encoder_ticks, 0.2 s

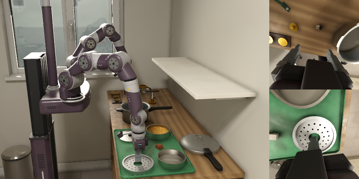R joints 37 51 23 91 0 15 -36, 374 -420 898, 0 0 -100, -1 -100 0, 0. L joints 23 37 12 105 0 26 -22, 418 340 1017, 0 0 -100, 2 -100 0, 94. Torso joints 839. Base. Camera 174 -1520 1601, 16 94 -29, 99 -16 0
2463,2627,2305,3089,2050,2220,1635,0,2311,2463,2186,3247,2053,2341,1793,94,839,0,0,2048

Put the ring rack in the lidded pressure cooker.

2464,2648,2309,3074,2050,2207,1634,0,2311,2463,2186,3247,2053,2341,1792,94,839,0,0,2048
